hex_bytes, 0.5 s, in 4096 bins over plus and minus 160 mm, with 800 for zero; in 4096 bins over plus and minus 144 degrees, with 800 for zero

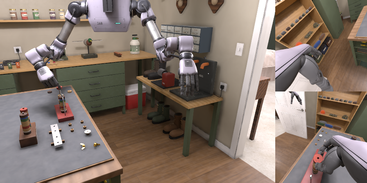R -473 402 1124, 36 90 23, 46 4 -88, 15, tips 15 25 124, 22 66 126, 5 44 66, -12 41 59, -28 39 54. L 213 330 895, 0 100 0, 5 0 100, 96, tips 15 12 123, 26 -105 124, 5 -106 125, -16 -106 122, -40 -102 103. Base. Camera 584, 0 36 93, 100 0 0

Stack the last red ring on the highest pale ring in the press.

77B80F91C800800800FFF800800800800800800800800800800800800800800800800800800800800800000800800800800800800800800800800800800800800800800800800
